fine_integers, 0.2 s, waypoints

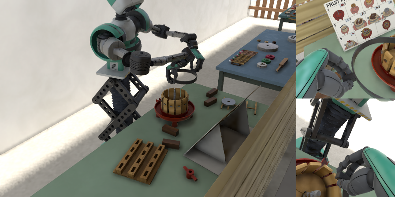R 345 -54 983, 0 4 -100, -88 47 2, 9, tips 16 32 125, 30 55 125, 6 56 125, -10 43 56, -22 42 51. L 443 125 984, -15 -34 -93, -88 47 -3, 9, tips 15 -33 124, 22 -57 125, 6 -57 125, -10 -43 55, -22 -42 51. Base. Camera 680 -1398 1695, -29 80 -52, 95 32 -3
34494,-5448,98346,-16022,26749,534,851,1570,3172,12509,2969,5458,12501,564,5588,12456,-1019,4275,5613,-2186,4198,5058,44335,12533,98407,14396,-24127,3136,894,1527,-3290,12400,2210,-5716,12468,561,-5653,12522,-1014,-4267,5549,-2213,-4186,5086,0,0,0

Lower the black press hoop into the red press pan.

33666,-10891,99614,-16366,26618,562,0,1898,6594,11011,1969,3658,11701,531,4440,11829,-961,4151,5672,-2148,4196,5049,43830,7152,99873,14666,-23964,3218,0,1836,-6172,11202,2040,-4328,11884,485,-4263,11806,-1069,-4222,5591,-2177,-4183,5086,36,-30,0
